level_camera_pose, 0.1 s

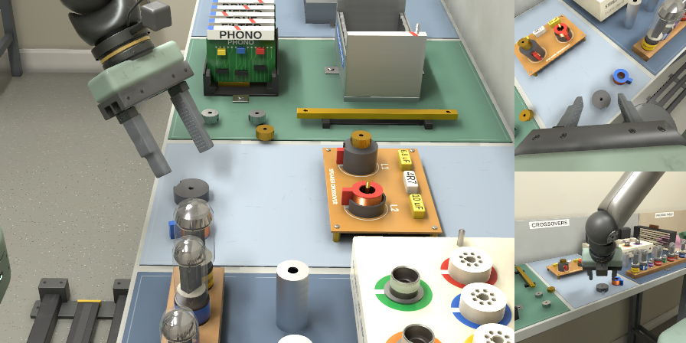R -87 474 806, 47 80 -37, -62 0 -78, 62. Camera 531, 0 53 85, 100 0 0
R478618451547580463438500422062

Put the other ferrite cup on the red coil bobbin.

R478619452547580463438500422062
